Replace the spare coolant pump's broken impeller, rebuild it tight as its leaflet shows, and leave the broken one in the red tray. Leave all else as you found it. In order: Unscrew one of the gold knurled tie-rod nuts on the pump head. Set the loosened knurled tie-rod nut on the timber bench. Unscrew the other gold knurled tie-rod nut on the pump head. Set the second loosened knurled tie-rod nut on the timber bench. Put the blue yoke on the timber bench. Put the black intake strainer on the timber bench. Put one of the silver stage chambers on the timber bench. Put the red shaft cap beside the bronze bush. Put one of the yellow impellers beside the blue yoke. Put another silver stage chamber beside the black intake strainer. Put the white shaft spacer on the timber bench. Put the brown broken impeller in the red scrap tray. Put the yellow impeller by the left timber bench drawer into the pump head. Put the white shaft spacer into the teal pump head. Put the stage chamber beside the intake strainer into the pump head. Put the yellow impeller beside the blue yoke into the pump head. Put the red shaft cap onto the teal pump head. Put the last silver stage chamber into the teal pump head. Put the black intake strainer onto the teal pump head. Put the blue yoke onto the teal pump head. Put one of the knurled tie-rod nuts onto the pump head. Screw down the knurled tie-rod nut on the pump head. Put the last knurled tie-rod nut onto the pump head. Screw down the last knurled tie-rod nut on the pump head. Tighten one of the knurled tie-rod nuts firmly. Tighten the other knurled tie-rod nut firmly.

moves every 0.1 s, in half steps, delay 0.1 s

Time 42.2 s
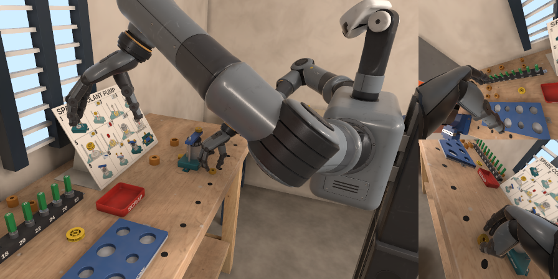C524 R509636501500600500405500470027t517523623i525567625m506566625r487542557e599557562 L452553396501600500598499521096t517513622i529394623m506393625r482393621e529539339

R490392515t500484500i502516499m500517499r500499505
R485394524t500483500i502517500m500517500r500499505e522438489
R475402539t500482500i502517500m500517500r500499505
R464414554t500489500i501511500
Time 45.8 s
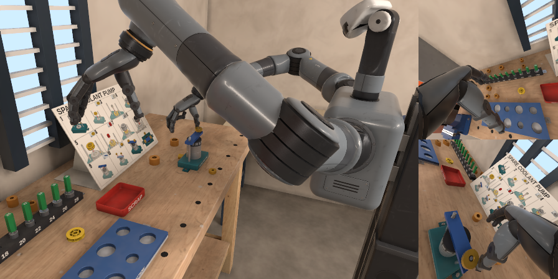C524 R479614534500600500405500470088t510492622i528597625m506597625r487540566e589547557 L452553397501600500598499520096t517513622i529394623m506393625r482393621e529539339

R513498455t506507502
R533500468t510503502e518488505
R541498495t508498501e531486510
R539500516t505495500 L503498506
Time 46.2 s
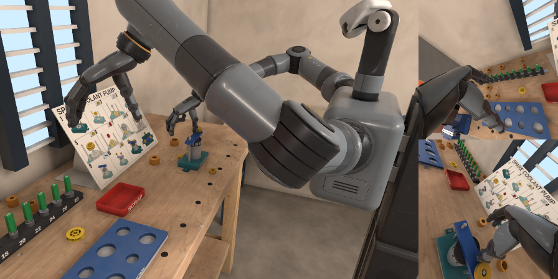C524 R480614526500600500405500469077t514504625i528597625m506597625r487540566e589546557 L451553396501600500598499521096t517513622i529394623m506393625r482393621e529539339

R523500533t502493499
R507502542t498492498
R485502540t495492498
R467500532t493495498
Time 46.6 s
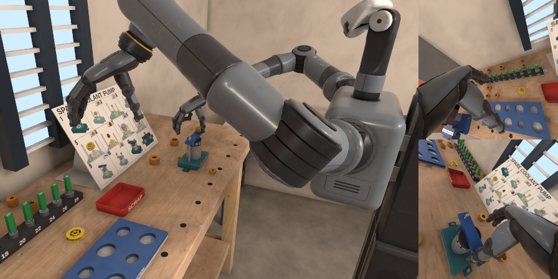C524 R486614530500600500405500470083t526498624i528597625m506597625r487540566e594546559 L452553396501600500598499521096t517513622i529394623m506393625r482393621e529539339

R458498511t492502500 L496500503
R456498490t491508501
R465498463t495510502 L494504494
R484498449t500509502e481494490
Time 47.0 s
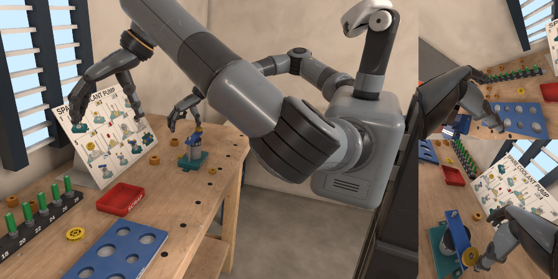C524 R480614534500600500405500470090t512491622i528597625m506597625r487540566e589547557 L452553398501600500598500520096t517513622i529394623m506393625r482393621e529539339

R510498451t505507502e500486496 L501500489
R532498465t510504502
R542498493t510498501 L507496499
R541498517t506495500 L505496507
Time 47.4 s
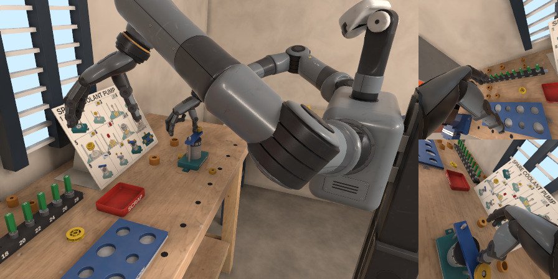C524 R481614525500600500405500469077t515503624i528597625m506597625r487540566e588546556 L451553395501600500598499521096t517513622i529394623m506393625r482393621e529539339

R527502535t503493499
R507504542t499493499
R485502542t495493499 L496502503
R467500532t493497499
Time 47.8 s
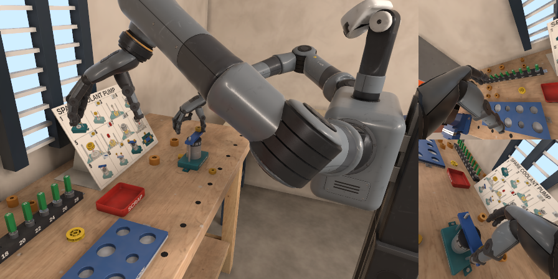C524 R486614532500600500405500470087t525493623i528597625m506597625r487540566e594545558 L452553396501600500598499521096t517513622i529394623m506393625r482393621e529539339

R457500509t492504500 L496502503
R457500486t494509502
R470498463t497509502e469494486 L497502496
R488498450t502509502 L500502491
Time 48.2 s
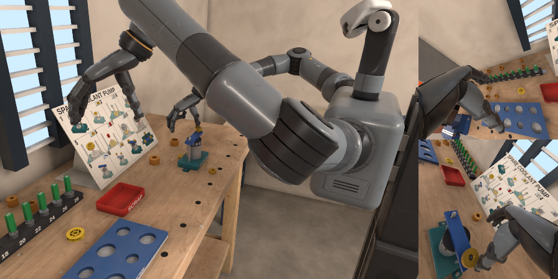C524 R480614535500600500405500470091t513490622i528597625m506597625r487540566e589547557 L452553397501600500598500520096t517513622i529394623m506393625r482393621e529539339

R510498451t506508502
R531500462t511504502
R541500490t511498501
R541498517t506495500 L503496504
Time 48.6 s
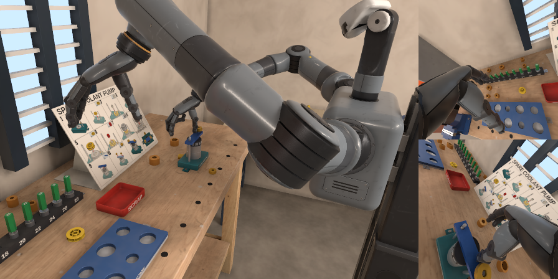C524 R481614525500600500405500469078t516503624i528597625m506597625r487540566e588545556 L452553395501600500598499521096t517513622i529394623m506393625r482393621e529539339

R527502535t502494499 L501498507
R509502543t498493499
R500500546t495493499
R500498543t493497499
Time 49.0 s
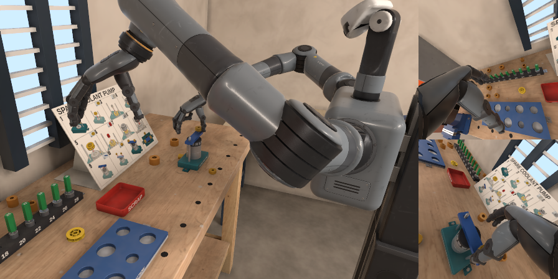C524 R487613532500600500405500470086t524494624i528597625m506597625r487540566e594545558 L452553396501600500598499521096t517513622i529394623m506393625r482393621e529539339

R500498525t493501500
Rt497502500
Rt499502500
hold
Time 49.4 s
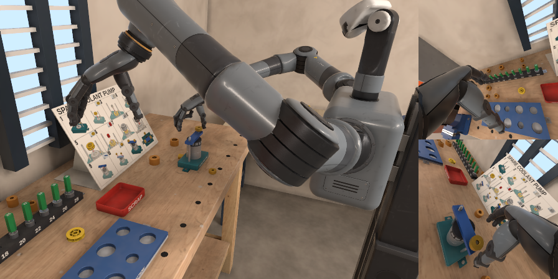C524 R487613537500600500405500470086t516495623i528597625m506597625r487540566e596546559 L452553397501600500598499520096t517513622i529394623m506393625r482393621e529539339

hold
L500500500
hold
hold
